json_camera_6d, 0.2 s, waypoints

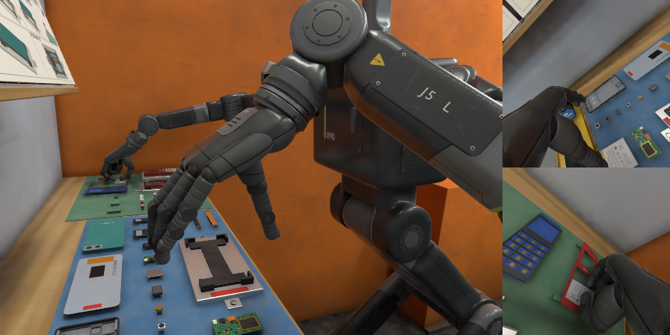R -453 49 1124, -5 96 28, -96 3 -26, 2, tips 17 36 106, 18 61 107, 7 44 66, -10 41 59, -22 41 53. L -33 72 349, -2 97 23, 95 -5 30, 96, tips 15 12 123, 21 -106 124, 4 -106 125, -13 -107 122, -28 -104 102. Base. Camera 316, 3 -97 -23
{"right": {"position": [-0.453, 0.049, 1.124], "rotation": [0.259, 0.281, -0.924, -0.965, 0.031, -0.261], "gripper": 0.002, "thumb": [0.017, 0.036, 0.106], "index": [0.018, 0.061, 0.107], "middle": [0.007, 0.044, 0.066], "ring": [-0.010, 0.041, 0.059], "little": [-0.022, 0.041, 0.053]}, "left": {"position": [-0.033, 0.072, 0.349], "rotation": [-0.304, -0.225, 0.926, 0.952, -0.048, 0.301], "gripper": 0.096, "thumb": [0.015, 0.012, 0.123], "index": [0.021, -0.106, 0.124], "middle": [0.004, -0.106, 0.125], "ring": [-0.013, -0.107, 0.122], "little": [-0.028, -0.104, 0.102]}, "base": [0.000, 0.000, 0.000]}

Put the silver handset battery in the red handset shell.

{"right": {"position": [-0.452, 0.047, 1.124], "rotation": [0.259, 0.281, -0.924, -0.965, 0.030, -0.261], "gripper": 0.023, "thumb": [0.016, 0.020, 0.107], "index": [0.016, 0.074, 0.108], "middle": [0.007, 0.044, 0.072], "ring": [-0.010, 0.040, 0.064], "little": [-0.022, 0.040, 0.057]}, "left": {"position": [-0.033, 0.072, 0.349], "rotation": [-0.304, -0.225, 0.926, 0.952, -0.048, 0.301], "gripper": 0.096, "thumb": [0.015, 0.012, 0.123], "index": [0.021, -0.106, 0.124], "middle": [0.004, -0.106, 0.125], "ring": [-0.013, -0.107, 0.122], "little": [-0.028, -0.104, 0.102]}, "base": [0.000, 0.000, 0.000]}
